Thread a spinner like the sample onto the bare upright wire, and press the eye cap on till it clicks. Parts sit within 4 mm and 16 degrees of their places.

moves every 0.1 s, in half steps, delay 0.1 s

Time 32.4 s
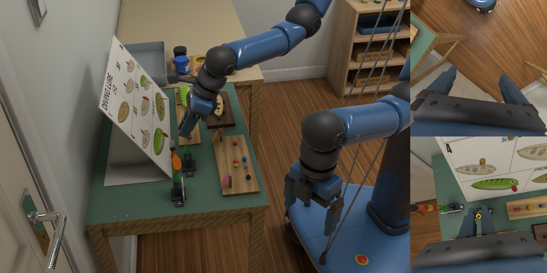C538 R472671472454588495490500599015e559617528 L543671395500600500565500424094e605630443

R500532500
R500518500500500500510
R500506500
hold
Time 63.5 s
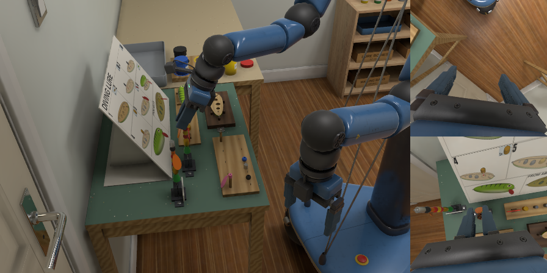C538 R471662472454588495490500599019e558616527 L543671395500600500565500424094e605630443

R546498503
R570510495
R584526484
R583544472
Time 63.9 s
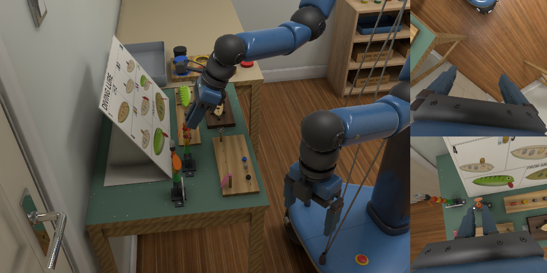C538 R480663471454588495490500599019e564621530 L543671395500600500565500424094e605630443

R575558462
R572564455
R572564455
R571564457
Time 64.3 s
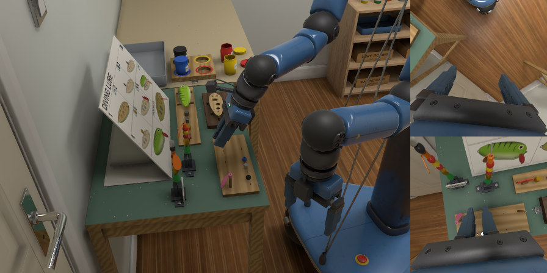C538 R498675464453588495490500599019e573624530 L544671395500600500565500424094e605630443

R567560460
R551550470
R531536482
R513522491
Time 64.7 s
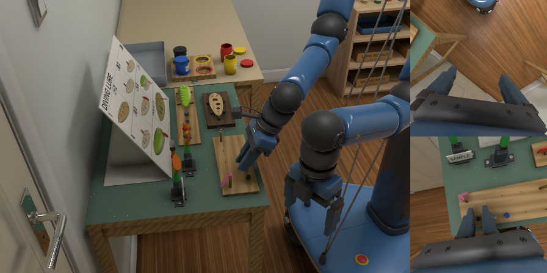C538 R512688455453588496490500599019e578624526 L543671395500600500565500424094e605630443

R503512499
hold
hold
R500498500
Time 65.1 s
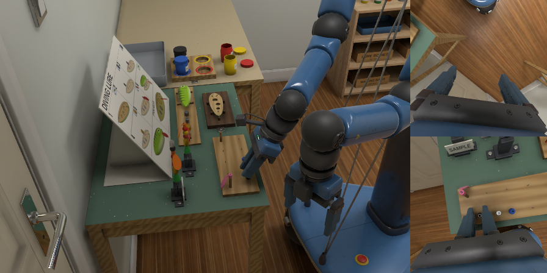C538 R514691454453588495490500599019e578624526 L543671395500600500565500424094e605630443

hold
R500502500
R500508500
R500514500
R500518500
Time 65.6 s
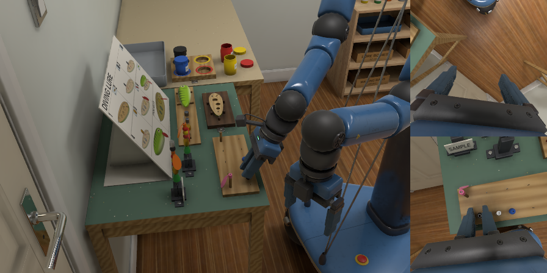C538 R514692454454588495490500599019e578624525 L543671395500600500565500424094e605630443

R500518500
R500510500
hold
hold
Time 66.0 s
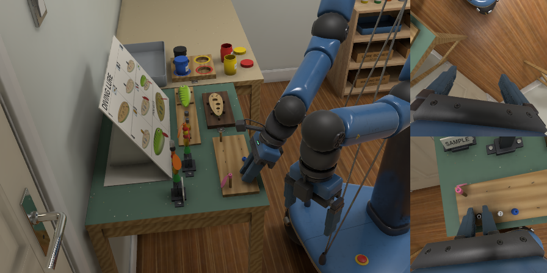C538 R513696454453588495490500599019e578623525 L543671395500600500565500424094e605630443

R500500500500500500492
hold
hold
hold
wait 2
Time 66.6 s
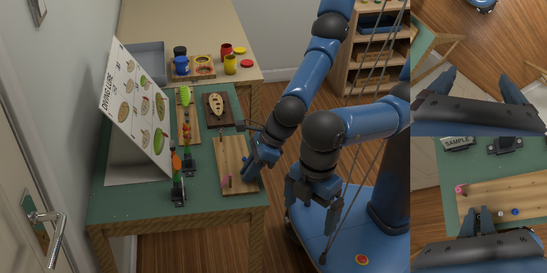C538 R513696454453588495490500599014e578623524 L543671395500600500565500424094e605630443

hold
R500498500500500500496
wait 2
R500486500
R500468500
R496442503
R490424506
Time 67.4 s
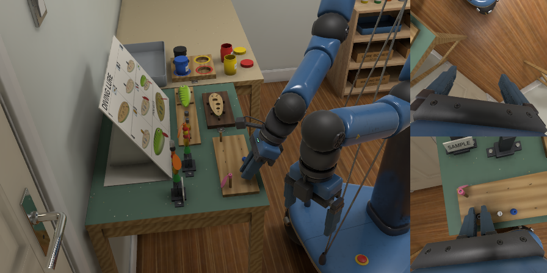C538 R513692454453588495490500599014e578624525 L543671395500600500565500424094e605630443

R471422513
R452426521
R438430525
R432434529
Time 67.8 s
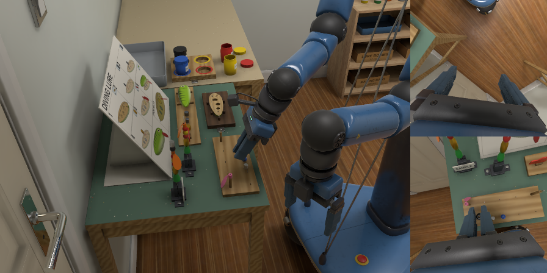C538 R507675457454588495490500599014e577624527 L544671395500600500565500424094e605630443

R432438529
R432438529
R432438529
R432440529
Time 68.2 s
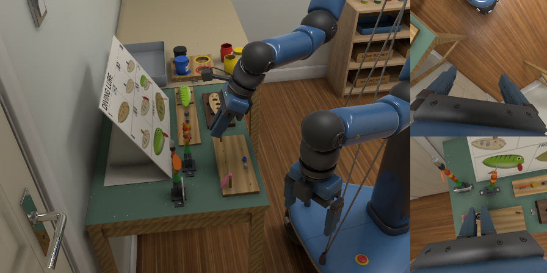C538 R492661463454589495490500599014e569621527 L543671395500600500565500424094e605630443

R431454530
R429470529
R444488523499500502500
R465500516
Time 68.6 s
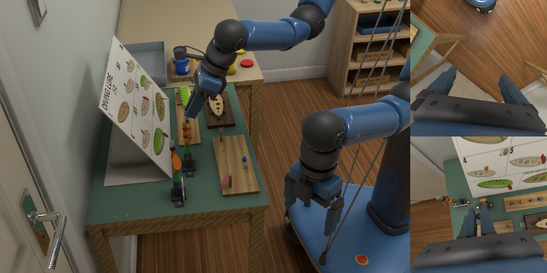C538 R476651470454589495490500599014e560617526 L543671395500600500565500424094e605630443

R485504508
hold
hold
hold
